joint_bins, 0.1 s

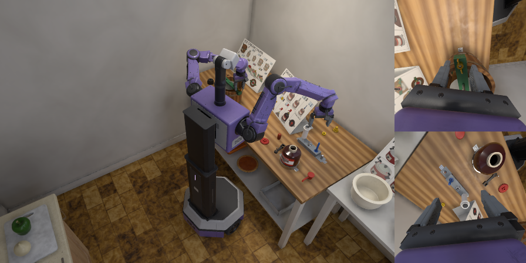R joints 155 -5 -33 98 41 -75 -66, 470 -420 1095, 0 0 -100, -76 64 0, 94. L joints 121 54 62 112 -45 -98 143, 466 223 1007, 0 0 -100, -87 49 0, 47. Torso joints 757. Base. Camera -828 -896 2335, 42 54 -73, 76 -65 -4

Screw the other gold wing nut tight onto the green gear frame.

128 128 128 128 128 128 128 255 128 128 128 128 128 128 129 127 128 128 128 128
